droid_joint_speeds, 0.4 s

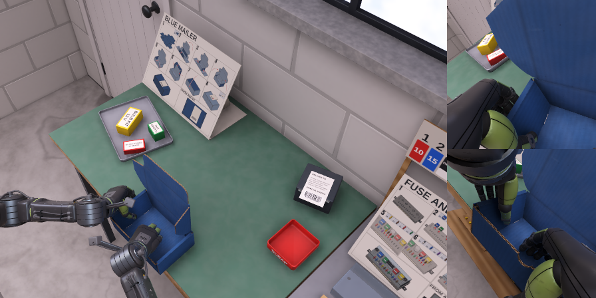R joints 51 25 -72 109 32 -65 57, 436 46 868, -5 23 -97, 90 44 6, 75, tips 15 2 125, 21 92 126, 4 92 125, -13 92 121, -28 94 108. L joints 33 26 -48 114 0 -106 101, 492 159 882, 28 -16 -95, -62 -78 -5, 26, tips 19 -22 124, 21 -69 124, 4 -56 125, -12 -61 121, -28 -63 109. Torso joints 434. Base. Camera 236 -542 2012, 43 47 -77, 74 -67 0

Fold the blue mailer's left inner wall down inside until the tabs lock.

[0.00, 0.00, 0.00, 0.00, 0.00, 0.00, 0.00, 0.20, 0.000, 0.000, 0.000, 0.000, 0.000, 0.000, 0.001, 0.001, 0.003, 0.000, 0.000, 0.000, 0.000, 0.000, 0.000, 0.02, -0.01, 0.01, 0.02, 0.01, -0.03, -0.02, 1.00, 0.003, -0.049, -0.025, -0.001, 0.028, -0.011, 0.001, 0.020, -0.009, 0.000, 0.007, 0.000, 0.000, 0.007, 0.000, 0.000, 0.000, 0.000, 0.000]
